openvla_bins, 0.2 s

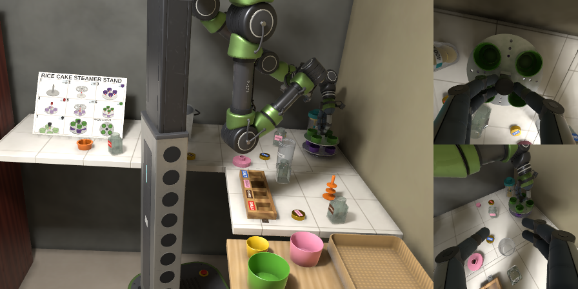R 327 -199 1627, 25 31 92, 92 23 -32, 54, tips 0 -36 145, 12 35 147, -12 35 146. L 512 -76 1926, -8 91 41, 12 42 -90, 22, tips 0 19 145, 12 -20 146, -12 -19 146. Base. Camera 1708, 8 -91 -41

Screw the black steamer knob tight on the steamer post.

128 128 128 128 128 128 110 128 128 128 128 128 128 128 128 128 128 128 128 128 128 128 15 128 128 128 128 128 128 128 128 128 128 128 128
